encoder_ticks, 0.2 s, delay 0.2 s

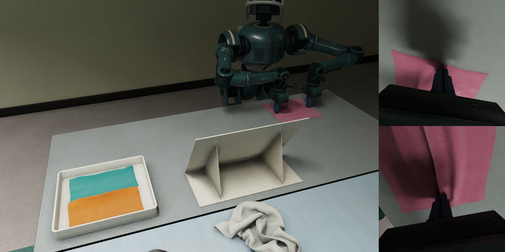R joints 79 25 -92 115 78 -89 -3, 353 -41 13, 0 0 -100, 100 6 0, 2. L joints 77 49 -90 127 -103 87 -8, 343 158 13, 0 0 -100, 100 6 0, 2. Torso joints 255. Base. Camera 1610 -827 807, -83 20 -53, 25 97 -2
2944,2329,1005,3352,2935,1041,2010,2,2923,2601,1021,3490,876,3038,1955,2,255,0,0,2048

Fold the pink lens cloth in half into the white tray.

2962,2332,1023,3361,2959,1024,2012,4,2943,2605,1037,3504,901,3057,1961,0,255,0,0,2048
